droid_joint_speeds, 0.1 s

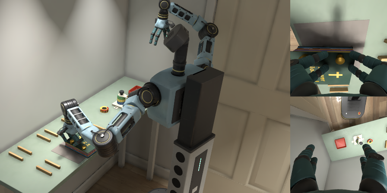R joints 149 49 -114 89 127 -114 -50, 405 -270 415, 0 0 -100, 0 100 0, 112, tips 19 -66 131, 19 66 131, -19 66 131, -19 -66 131. L joints -38 63 36 120 -107 94 23, 326 431 34, 2 -8 -100, 98 19 0, 43, tips 19 30 114, 19 -29 113, -19 -30 114, -19 30 114. Torso joints 644. Base. Camera -855 1266 1104, 58 -66 -48, -72 -69 8

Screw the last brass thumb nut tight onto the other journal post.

[0.00, 0.00, 0.00, 0.00, 0.00, 0.00, 0.00, 0.00, 0.000, 0.000, 0.000, 0.000, 0.000, 0.000, 0.000, 0.000, 0.000, 0.000, 0.000, 0.000, 0.03, 0.03, 0.08, 0.03, 0.07, 0.10, 0.03, 0.56, 0.000, 0.000, 0.000, 0.000, 0.000, 0.000, 0.000, 0.000, 0.000, 0.000, 0.000, 0.000, -0.001, 0.000, 0.000, 0.00]
